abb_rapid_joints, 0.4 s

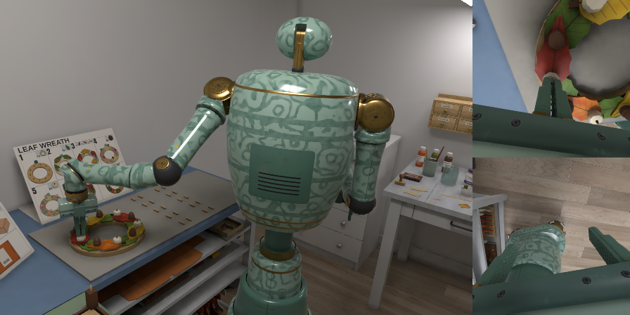R joints 5 4 -12 95 44 -118 52, 362 -196 789, 0 0 -100, 0 -100 0, 110. L joints -46 12 90 73 83 -105 -17, -229 617 871, 0 0 -100, 69 -73 0, 4. Torso joints 427. Base. Camera -1131 -106 1530, 92 22 -33, 25 -97 6
T_ROB_R: MoveAbsJ [4.9,3.5,-11.8,95.1,43.5,-118.0,51.9], vmax, fine, tool0;
T_ROB_R: g_MoveTo 110.0;
T_ROB_L: MoveAbsJ [-45.8,11.7,90.5,73.2,82.5,-105.5,-17.3], vmax, fine, tool0;
T_ROB_L: g_MoveTo 3.8;
Set_torso [427.4];
Set_base [0.0,0.0,0.0];

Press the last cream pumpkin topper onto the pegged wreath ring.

T_ROB_R: MoveAbsJ [4.8,3.3,-12.0,95.4,43.3,-118.2,52.2], vmax, fine, tool0;
T_ROB_L: MoveAbsJ [-44.8,12.6,89.9,70.2,80.6,-103.0,-19.7], vmax, fine, tool0;
T_ROB_L: g_MoveTo 1.0;
Set_base [0.1,-0.1,0.0];
